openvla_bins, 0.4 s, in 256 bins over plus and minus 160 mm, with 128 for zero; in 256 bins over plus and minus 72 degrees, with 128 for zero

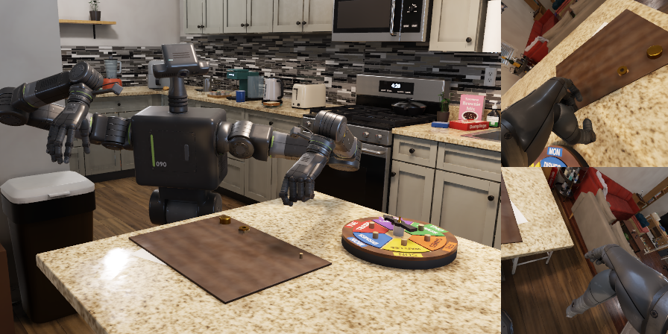R -468 -35 1359, -2 97 24, -20 23 -95, 96, tips 15 -12 123, 21 106 124, 4 106 125, -13 107 122, -28 104 102. L 121 98 1291, 0 97 23, 71 -16 68, 23, tips 16 -20 106, 17 -73 107, 6 -43 74, -10 -40 66, -22 -39 59. Base. Camera 484, 1 -97 -23

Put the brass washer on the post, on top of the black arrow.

128 128 128 128 128 128 255 128 128 128 128 128 128 128 128 128 128 128 128 128 128 128 53 145 148 128 132 129 61 128 128 128 128 128 128 128 128 128 128 128 128 128 128 128 128 128 128
